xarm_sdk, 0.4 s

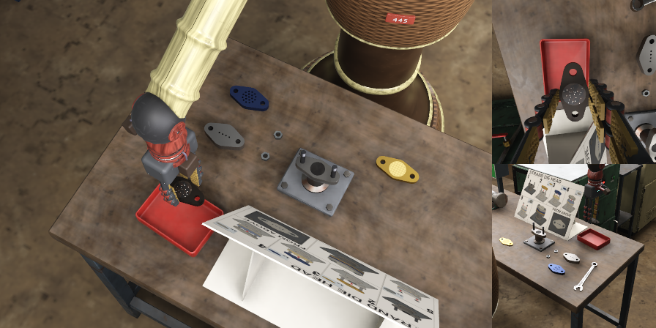R 658 -390 152, -1 2 -100, -91 42 2, 44. Camera 1139 -167 1356, -41 -8 -91, -15 99 -2
arm.set_servo_cartesian([657.8, -389.6, 152.0, 179.0, 0.5, -114.6])
arm.set_gripper_position(285)

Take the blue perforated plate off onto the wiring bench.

arm.set_servo_cartesian([666.0, -406.2, 87.1, 180.0, 0.0, -116.0])
arm.set_gripper_position(211)
